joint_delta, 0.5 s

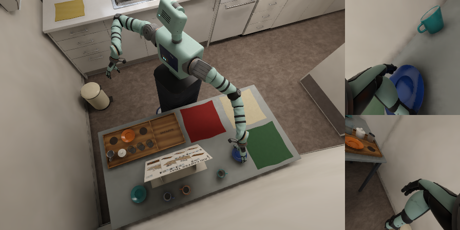R joints 30 84 -34 134 73 -81 87, 398 -293 1061, 0 1 -100, 100 0 0, 72, tips 13 -3 105, 18 81 105, 3 82 106. L joints -35 46 36 69 57 -42 35, 69 779 847, 2 4 -100, -38 -92 -4, 81, tips 13 28 92, 18 -101 96, 3 -95 102. Torso joints 354. Base. Camera 558 609 2066, -25 -31 -92, -75 66 -2

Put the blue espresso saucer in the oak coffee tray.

R501499500500501498501501t500500500i500500500m500500500 L501498499498497504498500t500488507i499510505m500509503 B500500500
